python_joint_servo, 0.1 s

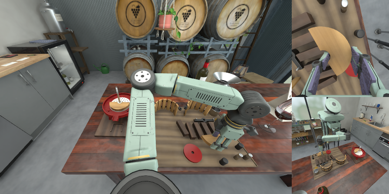R joints -7 107 84 119 72 86 -1, 465 -340 89, 0 -1 -100, -93 36 0, 53. Torso joints 616. Base. Head 0 40. Camera 241 0 555, 77 0 -64, 0 -100 0
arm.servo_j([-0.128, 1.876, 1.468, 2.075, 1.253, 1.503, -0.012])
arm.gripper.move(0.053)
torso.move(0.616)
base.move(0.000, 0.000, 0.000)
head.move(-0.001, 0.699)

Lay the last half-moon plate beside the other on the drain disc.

arm.servo_j([-0.224, 1.918, 1.416, 2.020, 1.190, 1.551, -0.098])
arm.gripper.move(0.042)
